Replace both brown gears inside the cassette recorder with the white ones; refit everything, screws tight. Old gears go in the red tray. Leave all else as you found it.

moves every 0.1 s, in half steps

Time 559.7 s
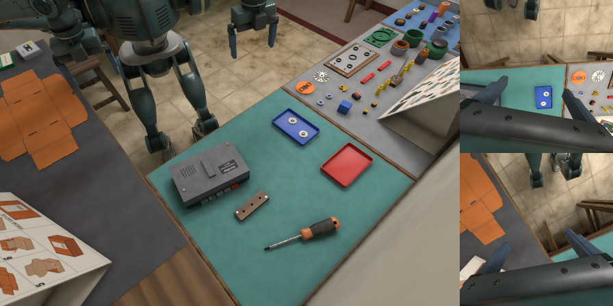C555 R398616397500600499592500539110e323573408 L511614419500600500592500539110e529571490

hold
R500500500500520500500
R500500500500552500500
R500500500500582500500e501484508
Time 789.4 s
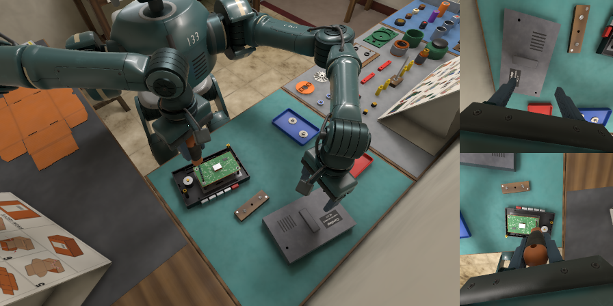C555 R473617331503600498424500435031e396557337 L544643315499600500454499589078e557593389

R503498501501616502500
R503498501500616500500
R502500499500618500500
R502500499498616501500e521464539
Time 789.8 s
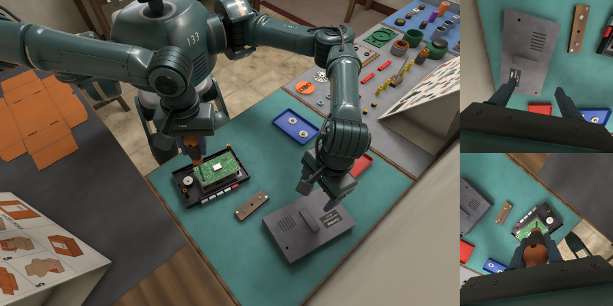C555 R474617331501600496401501513031e399550344 L544643315499600500454499589078e557593389

R502498499501604502500
R502500499500588500500
R499508498500554500500e505500502
R500514500500516500500e499512485
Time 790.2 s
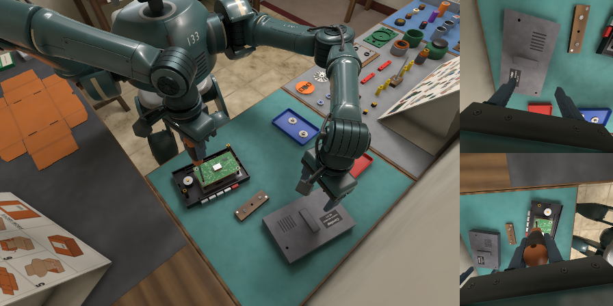C555 R474617330499600496426502568031e402546349 L544643315499600500454499589078e557593389

R500512500500468500500
R500506500500432500500
R498504501500404500500
R497504499499390498500
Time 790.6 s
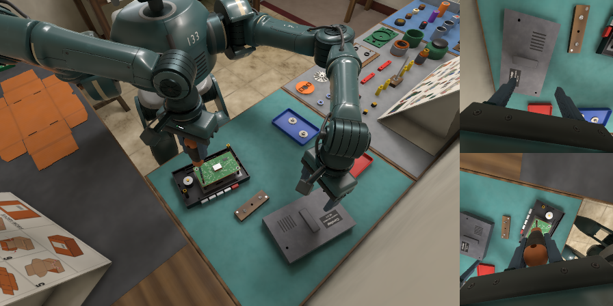C555 R474619331500600496406501534031e400550344 L544643316499600500454499589078e557593389

R497504499501382497500
R497504499502380499500
R497504499500380500500e487534471
R497504499500380500500
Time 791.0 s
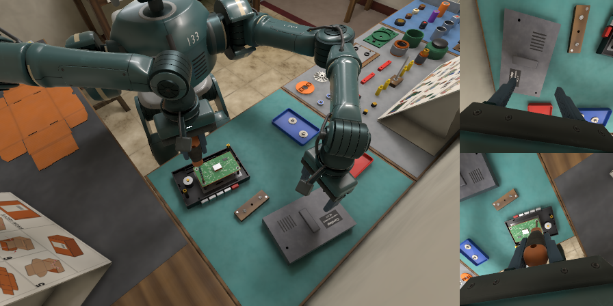C555 R473619331502600497412500453031e397557337 L544643315499600500454499589078e557593389

R499504496500382500500
R499502496502380499500e494534474
R499502496502380499500
R499502498500380500500
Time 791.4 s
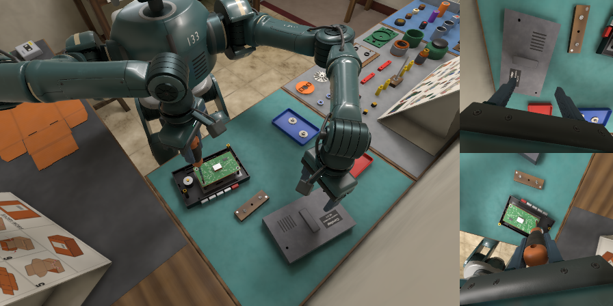C555 R473619331502600500475500403031e396564332 L544643315499600500454499589078e557593389

R499502498500380500500e502532482
R499502496500382500500e502520489
R501502497500382500500
R501502497500382500500e508524486
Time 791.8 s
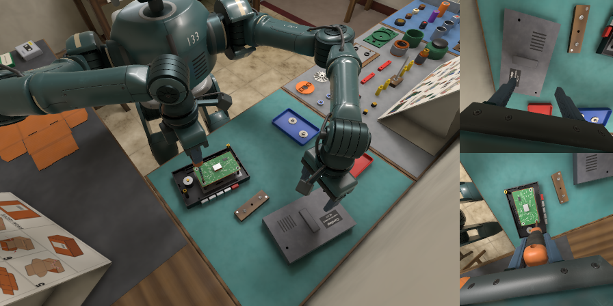C555 R473619330502600501557500418031e397569329 L544642316499600500454499589078e557593389

R501502497500384500500
R501502497500382500500e508524488
R502502499500382500500
R502502499500382500500
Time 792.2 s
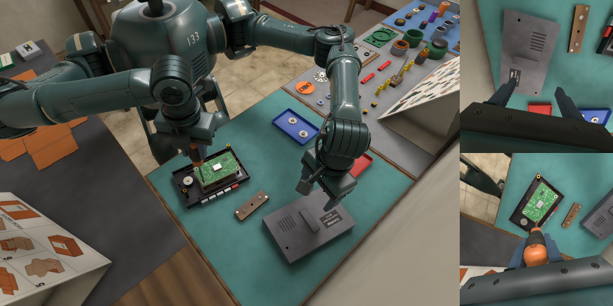C555 R474619330500600502599501487031e399574326 L544643316499600500454499589078e557593389

R502502499500382500500e512522491
R502502499500384500500
R503502501500396500500
R502502499498412501500e507512495
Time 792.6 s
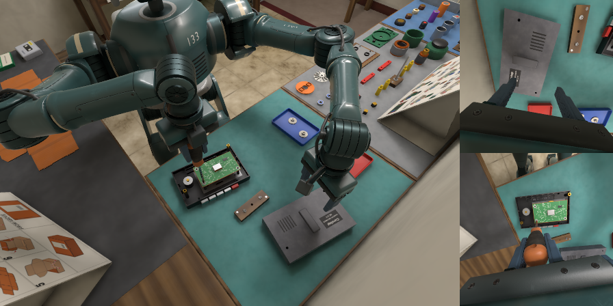C555 R474619331498600501578501563031e401579325 L544643316499600500454499589078e557593389

R500502500500448500500
R500502500499480498500
hold
hold
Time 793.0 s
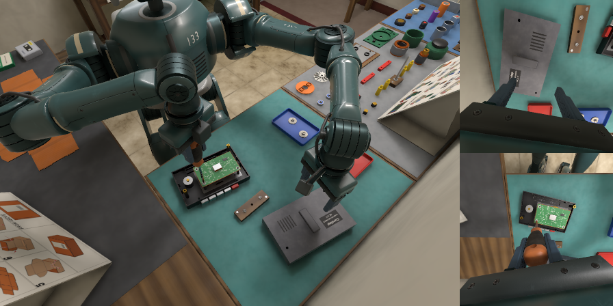C555 R474619331498600501561501580031e401580324 L544643315499600500454499589078e557593389

R502494499 L500500500
R502488499498506501500
R499488498498536501500
R497494499500570500500
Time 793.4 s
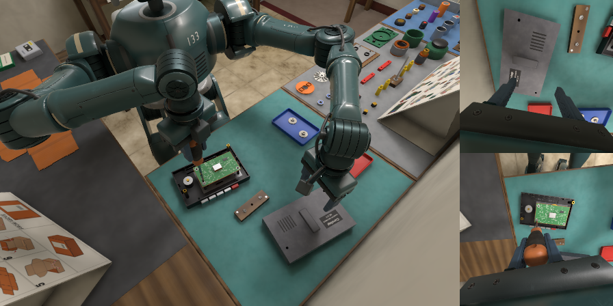C555 R474617331497600500573502569031e402579325 L544643316499600500454499589078e557593389

R497498499500596500500e490480508
R499498498500610500500
R500498500500616500500
R498500501500616500500
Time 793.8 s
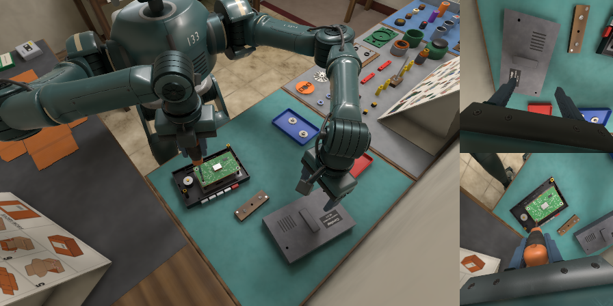C555 R474617330499600502600501498031e400575326 L544643315499600500454499589078e557593389

R496500501500616500500e488474513
R498500501500618500500
R498498501500618500500
R498500501500618500500e491470514
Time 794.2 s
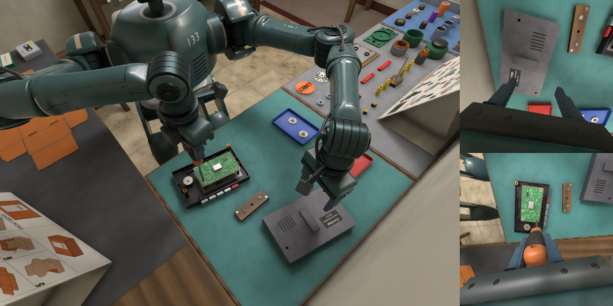C555 R474617330501600502565500424031e397570329 L544643315499600500454499589078e557593389

R498500501498618501500
R499498503498618501500
R500500504500616500500
R501500502500618500500e499468524
